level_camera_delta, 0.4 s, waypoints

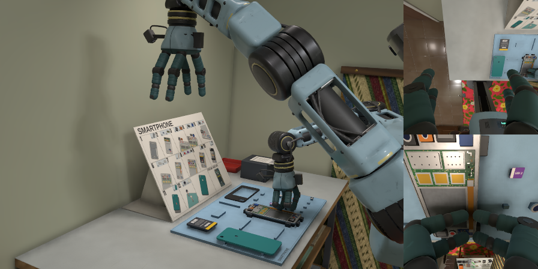R 289 476 1155, 15 99 -8, 48 0 88, 5, tips 19 -10 109, 19 11 108, -19 10 109, -19 -10 109. L -43 87 842, 0 100 0, 48 0 88, 112, tips 19 66 131, 19 -66 131, -19 -66 131, -19 66 131. Base. Camera 497, 1 21 98, 100 -5 0

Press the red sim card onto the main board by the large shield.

R553488597500500500508t500496500i500504501m500504500r500495501 L500500500 B500500500
